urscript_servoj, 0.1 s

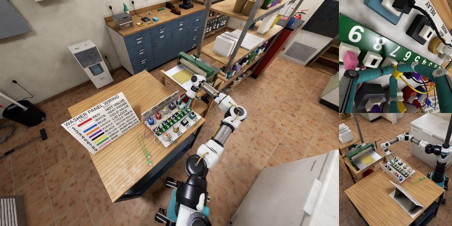R joints 91 119 -78 86 133 -93 -92, 272 -669 65, 32 52 -79, 37 70 61, 9, tips 0 -10 202, 11 3 199, -12 2 198. Torso joints 196. Base. Head -71 56. Camera 176 -76 902, 18 -53 -83, -95 -32 0
servoj([1.5837, 2.0823, -1.3563, 1.5038, 2.3156, -1.6233, -1.6017])
rq_move(242)
set_thumb([0.000, -0.010, 0.202])
set_index([0.011, 0.003, 0.199])
set_middle([-0.012, 0.002, 0.198])
set_torso([0.196])
set_base([0.000, 0.000, 0.0000])
set_head([-1.2465, 0.9748])

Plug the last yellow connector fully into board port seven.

servoj([1.5851, 2.0789, -1.3742, 1.5028, 2.3154, -1.6135, -1.6090])
rq_move(237)
set_thumb([0.000, -0.010, 0.200])
set_index([-0.013, -0.005, 0.189])
set_middle([0.013, -0.005, 0.189])
set_base([0.000, 0.000, 0.0001])
